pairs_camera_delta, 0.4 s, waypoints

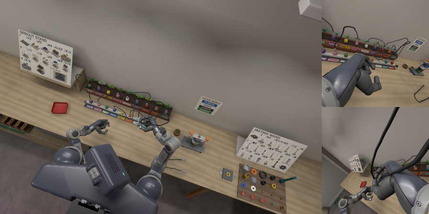R -129 94 1117, -98 -2 21, 13 -84 52, 0, tips 19 40 107, 20 55 109, 7 45 62, -10 43 56, -22 42 50. L -362 153 1337, 75 42 50, -12 84 -52, 11, tips 18 -28 106, 17 -66 108, 6 -43 74, -10 -40 66, -21 -39 60. Base. Camera 1471, 15 -51 -85

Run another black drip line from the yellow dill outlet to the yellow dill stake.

R: position x=-18 y=+65 z=+108 thumb thumb_x=-1 thumb_y=+11 thumb_z=-7 index index_x=+1 index_y=-12 index_z=-7 middle middle_x=+0 middle_y=+0 middle_z=-1 ring ring_x=+0 ring_y=+0 ring_z=-1 little little_x=+0 little_y=+0 little_z=+0 | L: position x=+123 y=-10 z=-94 rotation rx=+1.2 ry=-10.4 rz=-4.1 grip=+1 thumb thumb_x=+0 thumb_y=+0 thumb_z=+0 index index_x=+0 index_y=+0 index_z=+0 middle middle_x=+0 middle_y=+0 middle_z=+0 ring ring_x=+0 ring_y=+0 ring_z=+0 little little_x=+0 little_y=+0 little_z=+0 | base forward=+0 left=+0 turn_left=+0.0
